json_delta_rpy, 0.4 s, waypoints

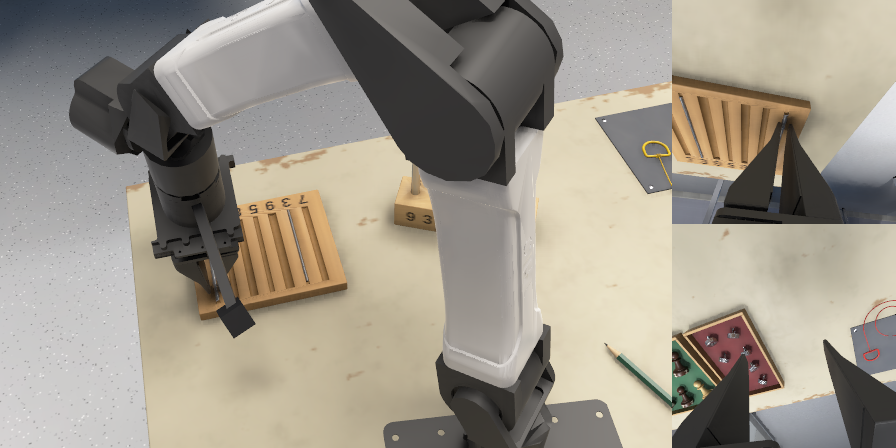R 304 -297 135, 3 -3 -100, 3 100 -3, 75. L 252 544 25, 25 3 -97, -13 99 0, 8. Camera -243 449 648, 66 -4 -75, -10 -99 -4

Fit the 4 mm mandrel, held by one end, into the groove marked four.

{"right": {"position": {"x": 0.0, "y": 0.1, "z": 0.0}}, "left": {"position": {"x": -8.1, "y": -6.2, "z": 14.9}, "rotation": {"roll": -1.8, "pitch": 1.5, "yaw": 0.2}, "grip": 0.42}}
